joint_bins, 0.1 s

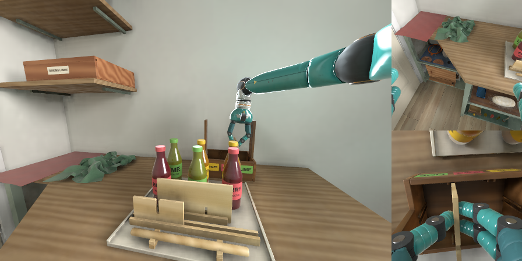R joints 67 80 -59 63 -83 83 137, 502 -544 156, 8 6 -100, 75 66 10, 0, tips 0 -9 145, 12 8 147, -12 8 146. L joints 22 71 27 131 -91 78 -79, 416 295 374, 70 -45 -56, -55 -83 -3, 126, tips 0 75 145, 12 -74 147, -12 -74 147. Torso joints 485. Base. Head -39 9. Camera 181 -58 300, 77 -61 -16, -62 -78 0

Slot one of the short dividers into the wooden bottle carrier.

129 127 127 128 126 129 129 0 128 128 128 128 128 128 128 128 128 128 128 128 128 128 128 128 255 128 128 128 128 128 128 128 128 128 128 128 128 128 128 128
